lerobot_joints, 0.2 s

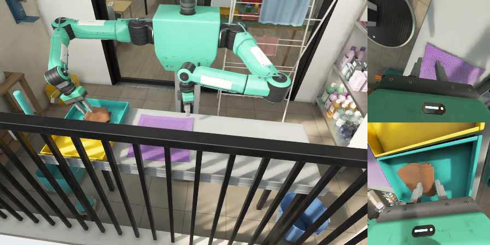R joints 81 91 -89 111 -70 73 -163, 442 -456 48, 2 41 -91, -2 -91 -41, 34. L joints 85 24 -89 126 -99 94 26, 408 32 60, 8 3 -100, 97 25 9, 34. Torso joints 582. Base. Camera 1257 91 829, -71 -6 -71, -10 100 1
{"right_j1.pos": 80.6, "right_j2.pos": 90.8, "right_j3.pos": -88.7, "right_j4.pos": 111.2, "right_j5.pos": -69.7, "right_j6.pos": 73.3, "right_j7.pos": -162.8, "right_grip.pos": 31, "left_j1.pos": 84.9, "left_j2.pos": 24.0, "left_j3.pos": -89.2, "left_j4.pos": 125.7, "left_j5.pos": -99.0, "left_j6.pos": 94.2, "left_j7.pos": 25.7, "left_grip.pos": 31, "t1.pos": 582.0, "forward.pos": 0.0, "left.pos": 0.0, "turn_left.pos": 0.0}

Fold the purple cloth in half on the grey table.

{"right_j1.pos": 81.8, "right_j2.pos": 90.9, "right_j3.pos": -86.8, "right_j4.pos": 112.2, "right_j5.pos": -73.9, "right_j6.pos": 77.5, "right_j7.pos": -159.8, "right_grip.pos": 31, "left_j1.pos": 84.9, "left_j2.pos": 24.0, "left_j3.pos": -89.2, "left_j4.pos": 125.7, "left_j5.pos": -99.0, "left_j6.pos": 94.1, "left_j7.pos": 25.7, "left_grip.pos": 31, "t1.pos": 582.1, "forward.pos": 0.0, "left.pos": -0.1, "turn_left.pos": 0.0}
